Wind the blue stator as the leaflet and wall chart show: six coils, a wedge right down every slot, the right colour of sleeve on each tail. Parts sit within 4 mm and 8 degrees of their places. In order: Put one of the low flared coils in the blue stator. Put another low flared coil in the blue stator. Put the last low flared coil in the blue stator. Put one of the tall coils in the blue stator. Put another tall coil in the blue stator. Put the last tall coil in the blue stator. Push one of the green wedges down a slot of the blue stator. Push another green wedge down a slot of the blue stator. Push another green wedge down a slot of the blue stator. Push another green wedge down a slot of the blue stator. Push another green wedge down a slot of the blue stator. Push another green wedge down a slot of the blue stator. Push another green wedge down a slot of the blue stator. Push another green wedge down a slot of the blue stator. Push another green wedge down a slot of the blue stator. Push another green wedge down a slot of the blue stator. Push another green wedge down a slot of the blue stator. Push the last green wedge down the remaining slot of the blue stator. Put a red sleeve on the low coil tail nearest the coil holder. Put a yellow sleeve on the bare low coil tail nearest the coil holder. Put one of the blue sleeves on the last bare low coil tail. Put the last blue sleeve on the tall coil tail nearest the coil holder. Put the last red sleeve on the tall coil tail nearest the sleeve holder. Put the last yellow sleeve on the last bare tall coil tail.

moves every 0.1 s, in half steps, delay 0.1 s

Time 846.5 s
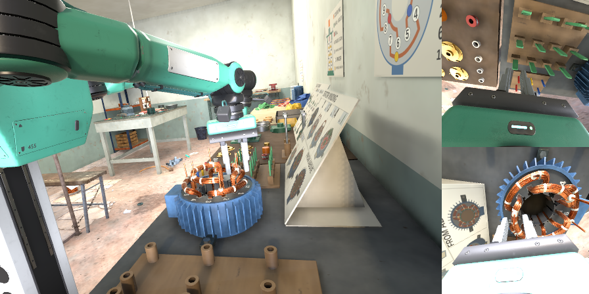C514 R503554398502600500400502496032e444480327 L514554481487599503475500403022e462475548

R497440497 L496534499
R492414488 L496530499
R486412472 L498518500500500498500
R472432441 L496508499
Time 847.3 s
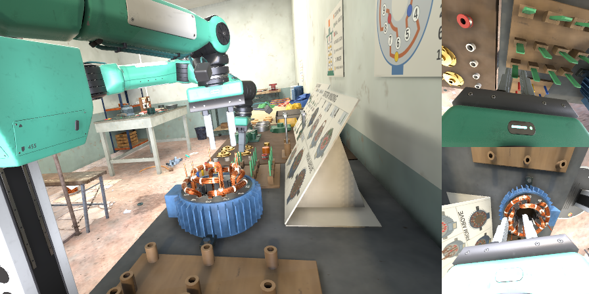C514 R496533381502600500400502496032e434469311 L514562481487599503475500403022e463479547

R451482395
R450484393
R450484391
R452484391e423498440
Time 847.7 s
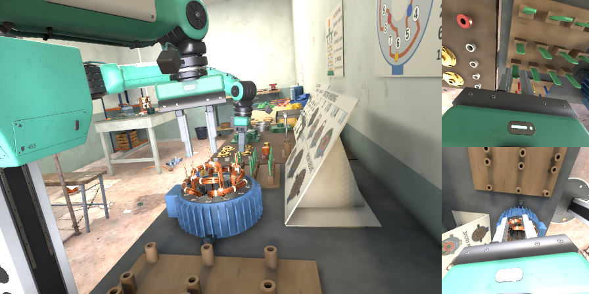C514 R486530359502600500400502496032e418468294 L514562481487599503475500403022e463479548

R452482391
R451482395498500502500
R451482395
R457484407
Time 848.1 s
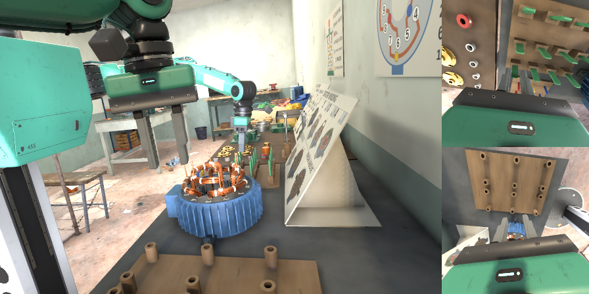C514 R476527336501600500400501496032e400468281 L514562481487599503475500403022e463479547

R462486420
R473496445e459502483
R481504463
R490508481
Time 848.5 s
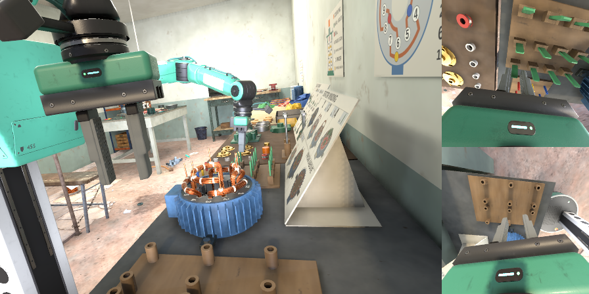C514 R468525319501600500400501496032e385470274 L514562481487599503475500403022e463479547

R495510495
R498508500
hold
hold
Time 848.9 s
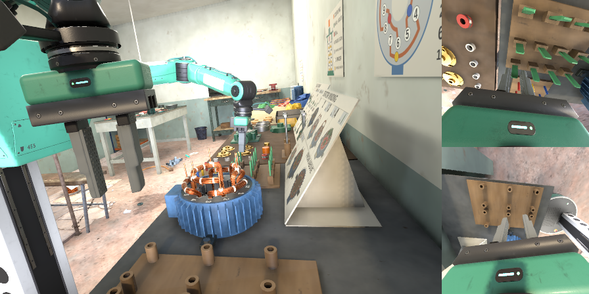C514 R468527317501600500400501496032e384471274 L514562481487599503475500403022e463479547

R498498502
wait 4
R500498502
hold
hold
hold
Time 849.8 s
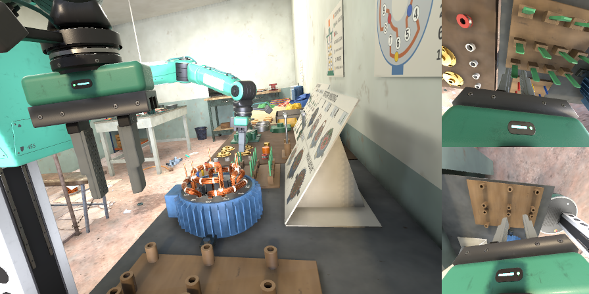C514 R468527317501600500400501496032e385471274 L514562481487599503475500403022e463479547

hold
L500498500
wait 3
R498498502 L498498502500500500479
hold
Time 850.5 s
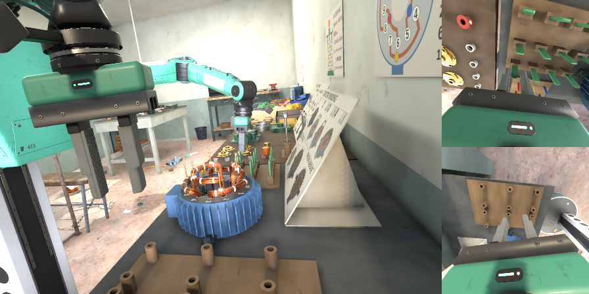C514 R468527317501600500400501496032e385471274 L515562481487599503475500403021e463479547

hold
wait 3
L498494500
L498484500
L498458502
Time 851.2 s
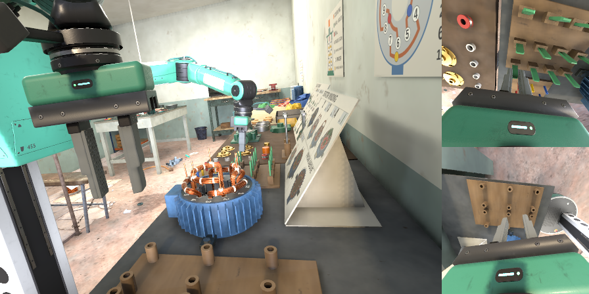C514 R468527317501600500400501496032e385471274 L514562481487599503475500403014e463479547

L498426502500498500500
L498400500500492500500e493460505
L498386498500482500500e494452501
L492392480502472500500
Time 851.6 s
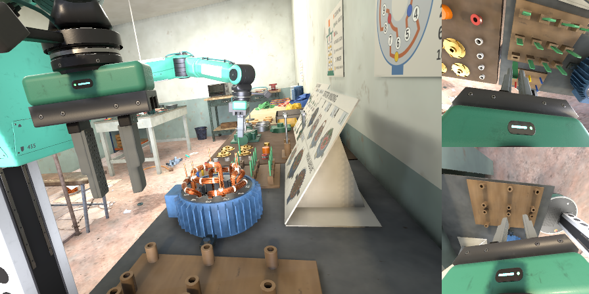C514 R468527318501600500400501496032e385470274 L514545481487599503479500402014e462474549

L480410451502468502500
L472432420500468502500
L467458401500468500500
L462476393500470500500e533478442
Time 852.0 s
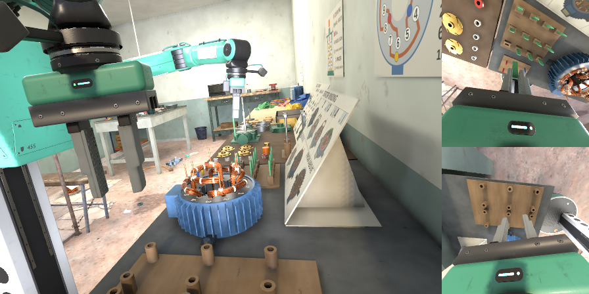C514 R468527317501600500400501496032e385471274 L510528466487599500505501400014e464465543

L460482391498472500500e533474435
L462480393498472500500
L460482391498472502500
L463480389498472502500
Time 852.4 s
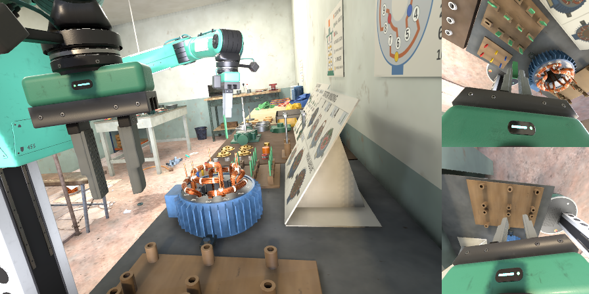C514 R468527317501600500400501496032e385471274 L503525446487599497523500403014e469461534

L462482391500472500500e526478420
L462480391500472500500e523476415
L462480393498472500500e519480414
L462480391498472500500e517486412
